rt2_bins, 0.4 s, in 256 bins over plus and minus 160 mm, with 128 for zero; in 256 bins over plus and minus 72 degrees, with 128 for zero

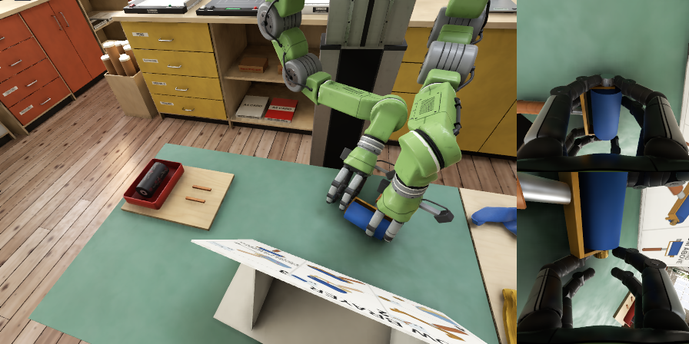R 450 -44 31, 62 -37 -70, 62 -31 72, 26, tips 18 -21 147, 18 21 146, -18 21 147, -18 -21 147. L 510 65 34, 0 0 -100, 84 -54 0, 15, tips 18 22 146, 18 -9 146, -18 -40 146, -18 36 146. Base. Camera 884 -123 603, -65 -20 -73, -21 97 -8

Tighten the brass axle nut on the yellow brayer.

0 128 128 128 128 128 128 220 128 132 128 128 125 128 128 124 128 128 132 128 128 128 128 128 128 128 254 128 128 128 128 128 128 128 128 128 128 128 128 128 128 128
